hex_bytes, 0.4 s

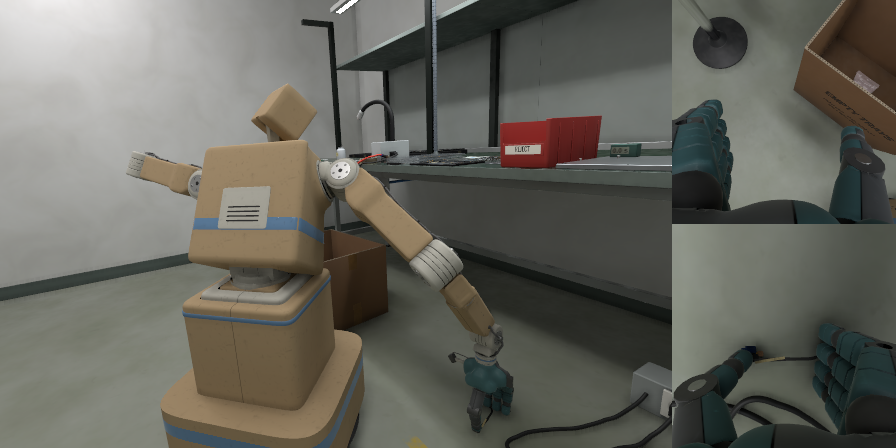R 399 832 936, 0 100 0, 70 0 72, 90, tips 0 -59 181, 43 57 184, 14 57 184, -14 57 184, -43 57 184. L -507 396 1702, 14 90 42, 95 0 -30, 156, tips 0 97 180, 43 -93 183, 14 -93 183, -14 -93 183, -43 -93 183. Camera 858, -2 22 98, 100 7 0

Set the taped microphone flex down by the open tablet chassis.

8067F87F180080080084D8007BA7FF800825800800826800800825800800825800800800800800800800000800800800800800800800800800800800800800800800
